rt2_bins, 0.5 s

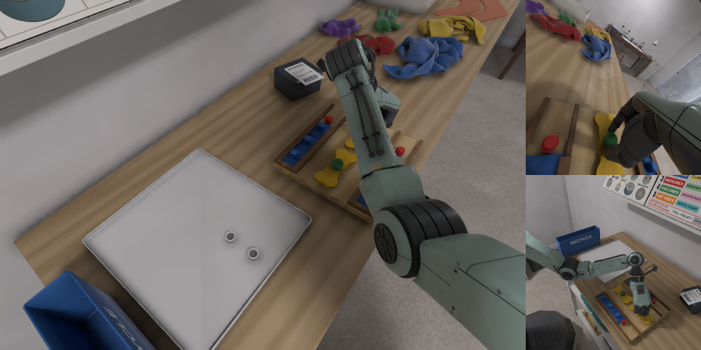R 594 -484 57, -1 0 -100, -36 -93 1, 12, tips 13 34 149, 24 75 150, 8 54 84, -13 50 75. Base. Camera 362 101 573, 47 -42 -78, -69 -72 -3

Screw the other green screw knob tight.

0 128 128 128 128 128 128 212 124 115 130 129 141 130 128 128 128 128 128 128 128 128 128
